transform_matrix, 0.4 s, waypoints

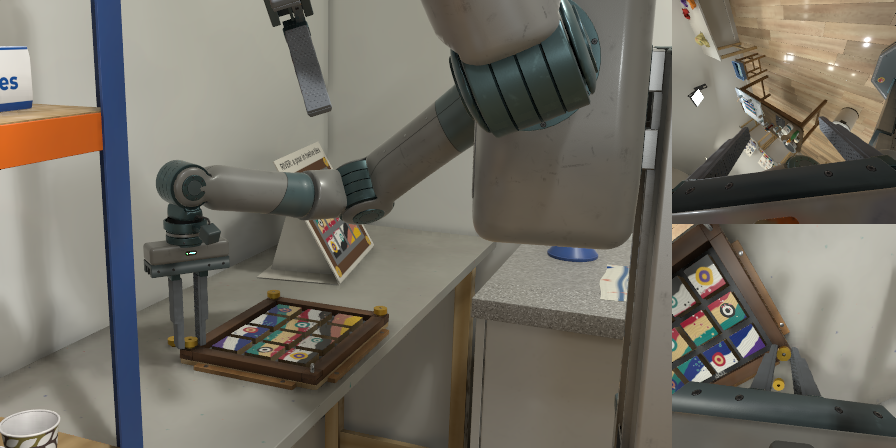R 606 -166 42, -1 0 -100, 73 69 0, 25. L 273 262 519, -41 65 -64, -1 -70 -71, 128. Base. Camera 35 999 539, 26 -94 -23, -96 -27 1
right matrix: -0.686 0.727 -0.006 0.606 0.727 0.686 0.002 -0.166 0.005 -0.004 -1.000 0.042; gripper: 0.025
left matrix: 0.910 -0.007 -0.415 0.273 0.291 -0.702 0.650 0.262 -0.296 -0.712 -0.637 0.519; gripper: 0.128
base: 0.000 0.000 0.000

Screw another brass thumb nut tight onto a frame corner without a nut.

right matrix: -0.062 0.998 0.003 0.608 0.998 0.062 0.002 -0.166 0.002 0.004 -1.000 0.043; gripper: 0.000
